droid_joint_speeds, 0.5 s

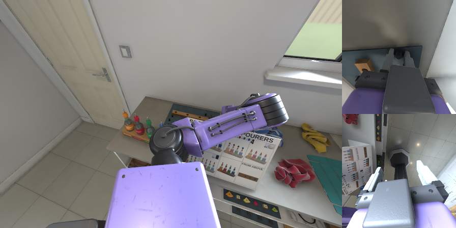R joints 143 19 59 83 104 110 -166, 483 -73 433, 0 0 -100, 0 -100 0, 94. L joints 108 6 -42 89 76 -51 -99, 434 522 25, 0 0 -100, -61 -80 0, 29. Torso joints 825. Base. Head 85 46. Camera 57 81 703, 6 69 -72, 100 -9 0

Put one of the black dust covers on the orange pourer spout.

[0.01, 0.00, 0.00, 0.00, 0.00, 0.00, 0.00, 0.00, 0.13, -0.03, -0.05, 0.15, 0.02, -0.02, -0.03, 1.00, -0.001, 0.000, 0.000, 0.000, 0.00, 0.00]
